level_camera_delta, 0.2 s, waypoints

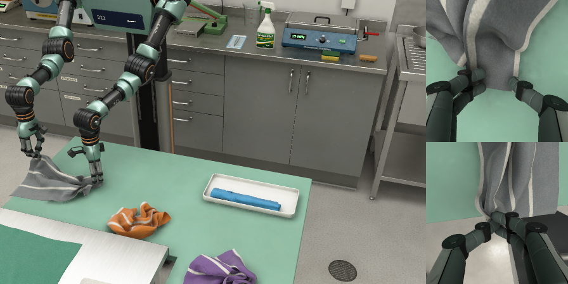R -634 940 1348, 3 100 -1, -37 0 -93, 0, tips 0 -6 145, 12 1 145, -12 3 147. L -417 1013 1316, 0 100 -2, -35 2 94, 30, tips 0 24 145, 12 -23 147, -12 -23 147. Base. Camera 1884, 1 55 84, 100 -1 0

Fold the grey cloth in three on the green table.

R500500500t500525484i500484491m500478488 L500503500500500500499t500500500i500500500m500500500 B500500500
